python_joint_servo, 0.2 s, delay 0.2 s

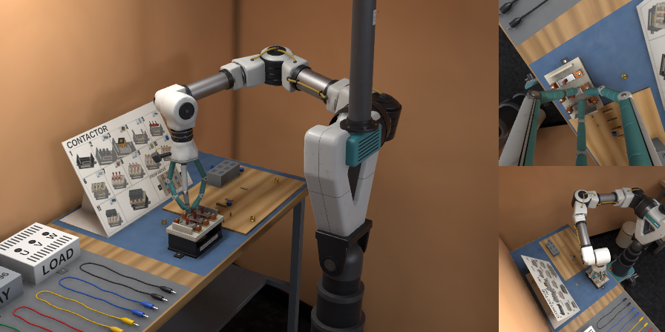R joints 101 18 -102 91 -78 82 -56, 465 54 931, -8 0 -100, 61 -79 -5, 19, tips 0 -17 199, 12 7 199, -14 7 199. Torso joints 335. Base. Camera -694 1411 1886, 52 -74 -42, -81 -58 2
arm.servo_j([1.764, 0.307, -1.776, 1.590, -1.365, 1.437, -0.983])
arm.gripper.move(0.019)
arm.move_thumb(0.000, -0.017, 0.199)
arm.move_index(0.012, 0.007, 0.199)
arm.move_middle(-0.014, 0.007, 0.199)
torso.move(0.335)
base.move(0.000, 0.000, 0.000)

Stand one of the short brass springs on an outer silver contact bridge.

arm.servo_j([1.757, 0.305, -1.786, 1.427, -1.376, 1.447, -0.969])
arm.gripper.move(0.025)
arm.move_thumb(0.000, -0.019, 0.199)
arm.move_index(0.016, 0.010, 0.199)
arm.move_middle(-0.016, 0.010, 0.199)
